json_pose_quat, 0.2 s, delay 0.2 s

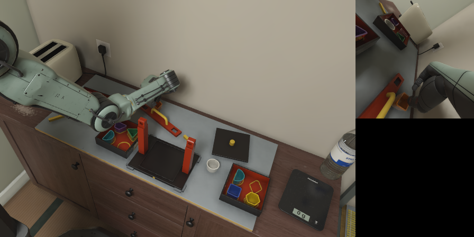R 715 -30 876, 35 -4 -94, 26 97 5, 8, tips 20 37 148, 21 76 149, 8 52 89, -13 48 80. Base. Camera -177 -501 1798, 64 25 -72, 42 -90 7
{"arm": {"position": [0.715, -0.030, 0.876], "rotation": [0.178, 0.132, 0.975, 0.003], "gripper": 0.008, "thumb": [0.020, 0.037, 0.148], "index": [0.021, 0.076, 0.149], "middle": [0.008, 0.052, 0.089], "ring": [-0.013, 0.048, 0.080]}, "base": [0.000, 0.000, 0.000]}

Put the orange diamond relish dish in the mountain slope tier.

{"arm": {"position": [0.715, -0.030, 0.871], "rotation": [0.184, 0.132, 0.974, -0.001], "ring": [-0.013, 0.049, 0.079]}}
